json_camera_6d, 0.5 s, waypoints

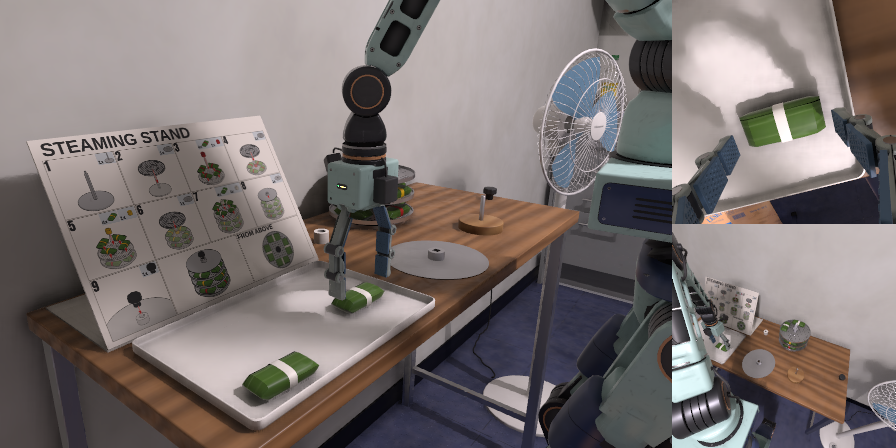R 39 82 802, -1 95 31, 66 -23 72, 99. Base. Camera 379, 1 -95 -31
{"arm": {"position": [0.039, 0.082, 0.802], "rotation": [-0.751, -0.210, 0.626, 0.660, -0.228, 0.716], "gripper": 0.099}, "base": [0.000, 0.000, 0.000]}

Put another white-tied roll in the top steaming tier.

{"arm": {"position": [0.038, 0.106, 0.810], "rotation": [-0.752, -0.211, 0.625, 0.660, -0.227, 0.717], "gripper": 0.099}, "base": [0.000, 0.000, 0.000]}
